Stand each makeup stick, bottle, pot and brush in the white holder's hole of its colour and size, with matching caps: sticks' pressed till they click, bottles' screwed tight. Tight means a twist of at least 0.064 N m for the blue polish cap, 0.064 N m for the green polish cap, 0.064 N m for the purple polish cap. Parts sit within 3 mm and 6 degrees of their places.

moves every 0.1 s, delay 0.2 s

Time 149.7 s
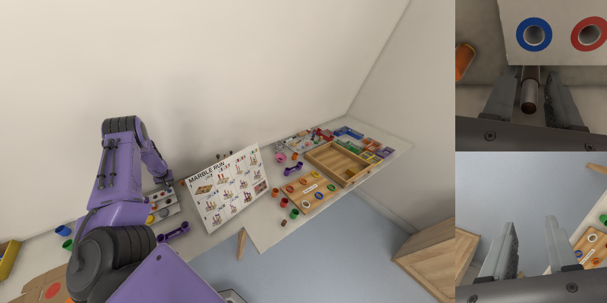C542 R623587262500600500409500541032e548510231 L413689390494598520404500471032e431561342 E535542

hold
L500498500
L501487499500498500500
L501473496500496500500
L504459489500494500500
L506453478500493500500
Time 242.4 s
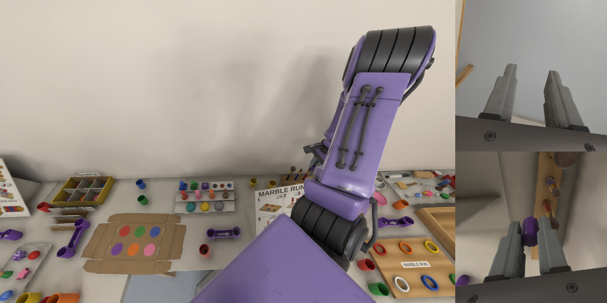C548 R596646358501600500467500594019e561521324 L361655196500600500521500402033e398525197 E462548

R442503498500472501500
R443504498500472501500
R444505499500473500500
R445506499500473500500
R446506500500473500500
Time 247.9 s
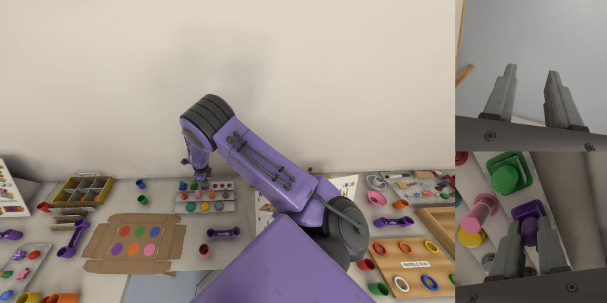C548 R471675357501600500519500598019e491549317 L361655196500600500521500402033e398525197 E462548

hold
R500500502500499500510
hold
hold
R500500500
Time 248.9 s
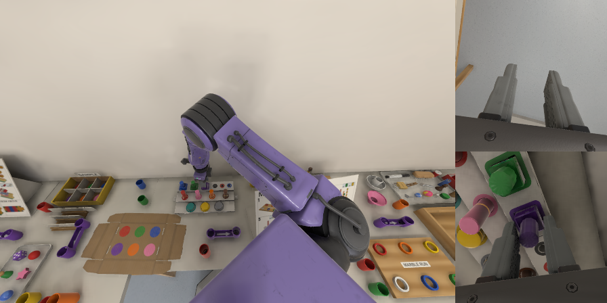C548 R471675357500600500506500600029e492548319 L361655196500600500521500402033e398525197 E462548

R500500500500429500500
R500500500500428500500
R500500500500428500500
R500500500500428500500
R500500500499428500500
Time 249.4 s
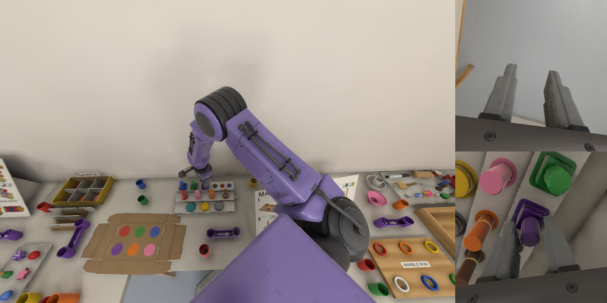C548 R471675357501600500425500566029e498547325 L361655196500600500521500402033e397525197 E462548

R500500500499428500500
R500500500499428500500
R500500500500428500500
R500500500500428501500
R500499500500428501500e524506519
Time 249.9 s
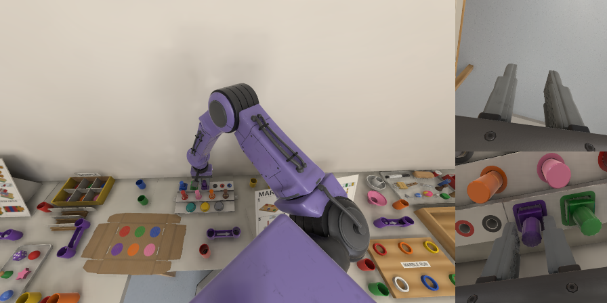C548 R471675357501600500401501487029e504548330 L361655196500600500521500402033e397525197 E462548

R500499500499428500500
R500499500500428500500
R500500500500428500500
R500500500500428500500
R500500500500428500500e526514518
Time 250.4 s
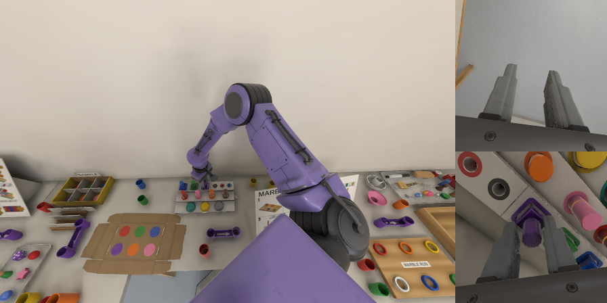C548 R471674357500600500452500412029e512549337 L361655196500600500521500402033e398525197 E462548

R500500501500431500500
R500500501500449500500
R500500501500469500500
R500500500
hold
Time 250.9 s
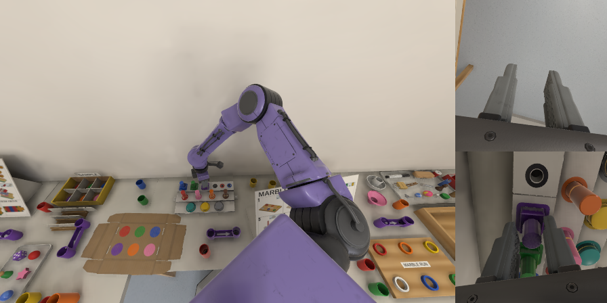C548 R471675357501600500538500408029e522555343 L361655196500600500521500402033e397525197 E462548

hold
hold
R501500500500501500482
hold
hold
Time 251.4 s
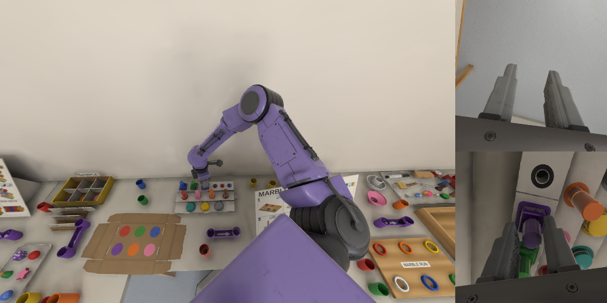C548 R471675357501600500542500409025e522555343 L361655196500600500521500402033e398525197 E462548

R500500500500500500500
R500500500500501500500
R500501500500507500500
R500501500500518500500
R500502500500536500500
R500502500500554500500
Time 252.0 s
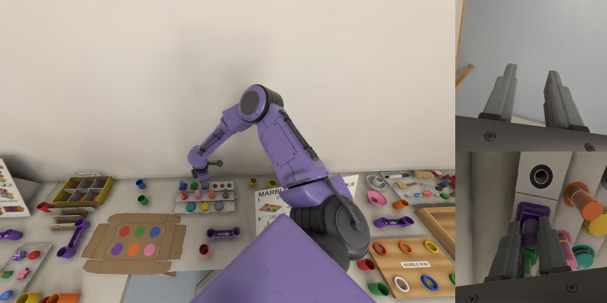C548 R471675357501600500539500408019e522555343 L361655196500600500521500402033e397525197 E462548

R500502500500567500500
R500501501500574500500
R500501501500577500500
R500501501500578500500e477492483
R500501501501579500500
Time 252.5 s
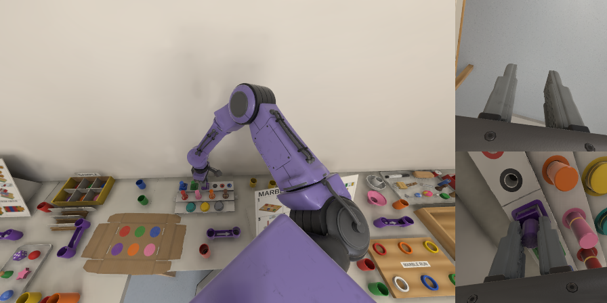C548 R471675357500600500468500405019e515551339 L361655196500600500521500402033e397525197 E462548

R500501501501578500500
R500501501501578500500
R500501502501578500500
R500501502501578500500
R500500502501578500500e480499483
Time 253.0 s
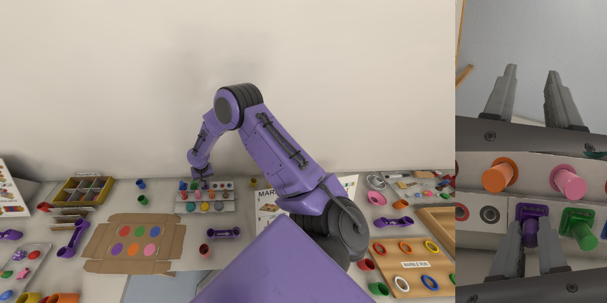C548 R471675357500600500402500478019e507548332 L361655196500600500521500402033e398525197 E462548

R500500502501577500500
R500500502501577500500
R500500502501577499500
R500500502501578499500
R500500502501578499500
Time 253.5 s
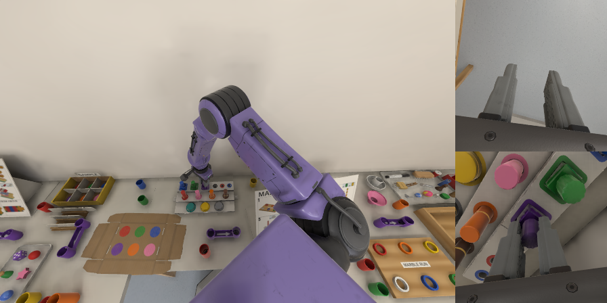C548 R471675357500600499430500571019e499548326 L361655196500600500521500402033e398525197 E462548

R500500502501574500500
R500500502501555500500
hold
hold
hold
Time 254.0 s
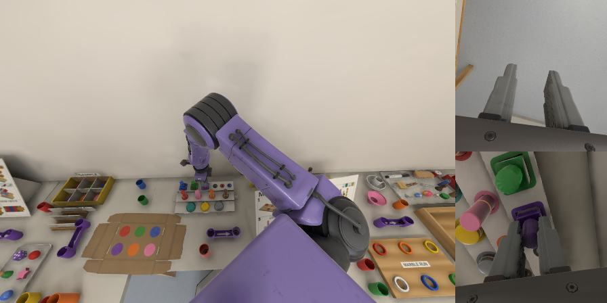C548 R471675357500600499514501599019e493549319 L361656196500600500521500402033e398525197 E462548

hold
R501500501501500500500
hold
hold
hold
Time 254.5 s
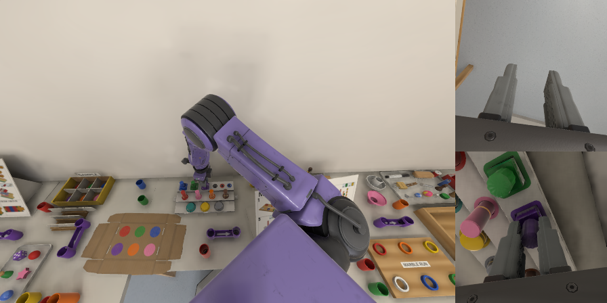C548 R471675357500600499522501598019e492549318 L361656196500600500521500402033e398525197 E462548

R500500502501499499510
hold
R500500501
R500500499500499500500
R500499499500496500500
R501499499500479500500
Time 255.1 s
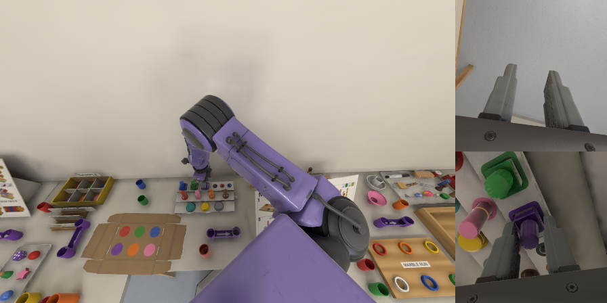C548 R471675357501600500522500598029e491549317 L361655196500600500521500402033e397525197 E462548

R501500500500458500500
R501500500499441500500
R500500500499432500500
R500500500499429500500
R500500500500428500500
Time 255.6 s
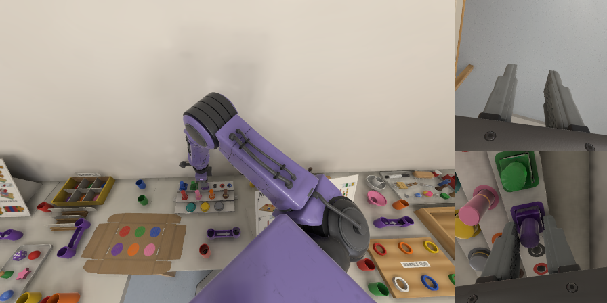C548 R471675357500600500481500598029e494548321 L361656196500600500521500402033e397525197 E462548

R500500500500428500500e520499520
R500500500500428500500
R500500500499428500500
R500500500499428500500
R500500500499428500500
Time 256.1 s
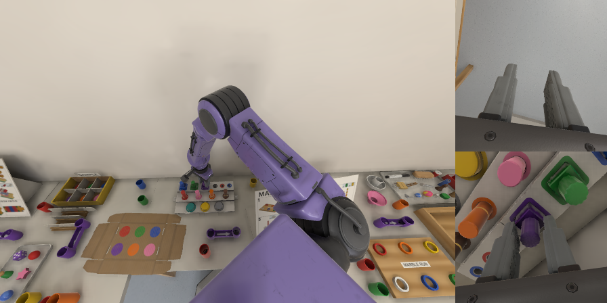C548 R471675357501600500409500542029e501548328 L361656196500600500521500402033e398525197 E462548

R500500500500428501500
R500500500500428501500
R500500500500428501500
R500500500500428500500
R500500500500428500500
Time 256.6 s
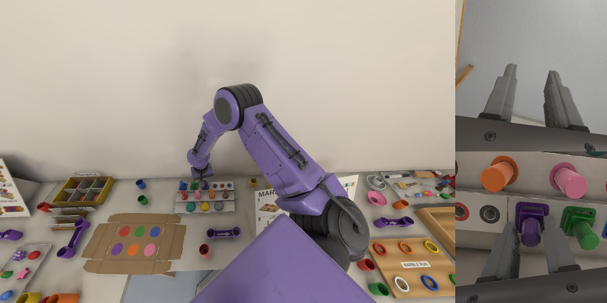C548 R471675357500600500408500460029e507548333 L361655196500600500521500402033e398525197 E462548

R500500500500428500500e525511518
R500500500500428500500
R500500501500428500500
R500500501500431500500
R500500501500449500500
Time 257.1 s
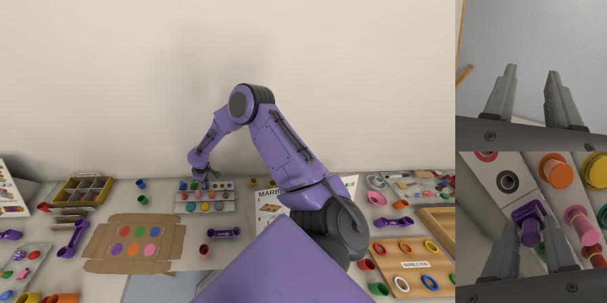C548 R471675357500600500479500402029e516551339 L361655196500600500521500402033e398525197 E462548

R500499500500469500500
hold
hold
R500500500
hold
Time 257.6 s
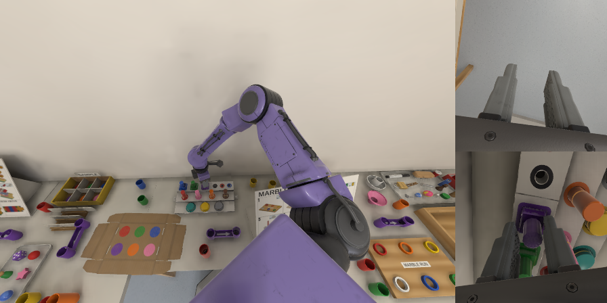C548 R471675357500600500541500409029e522555343 L361655196500600500521500402033e398525197 E462548

hold
R500500500500500500482
hold
hold
hold
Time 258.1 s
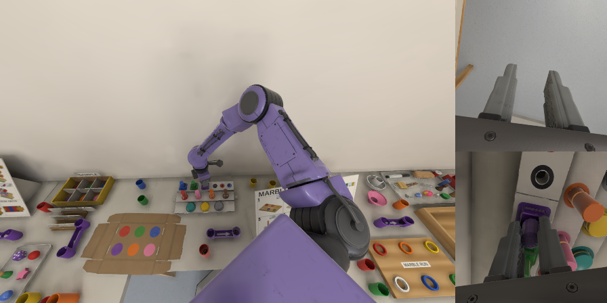C548 R471675357500600500542500409019e522555343 L361655196500600500521500402033e398525197 E462548

R500500500500502500500
R500501500500508500500
R500501500500518500500
R500502500500536500500
R500502500500554500500e484493491
R500501500500567500500
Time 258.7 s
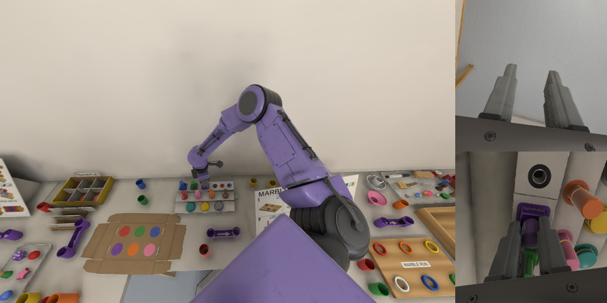C548 R471675357500600500528500404019e520554342 L361655196500600500521500402033e398525197 E462548

R500501500500574500500
R500501501500577500500
R500501501501578500500
R500501501501578500500
R500501501501578500500
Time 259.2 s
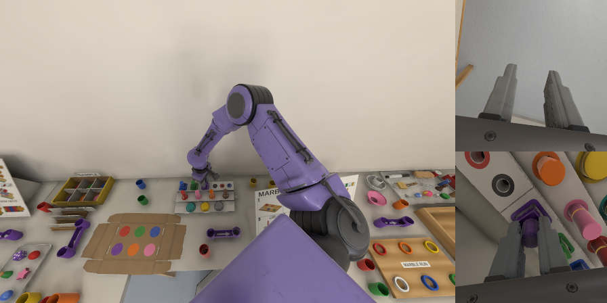C548 R471675357500600500449500414019e514551338 L361655196500600500521500402033e397525197 E462548

R500501501501578500500
R500501502500578500500e480497483
R500500502500578500500
R500500502501577500500
R500500502501577500500
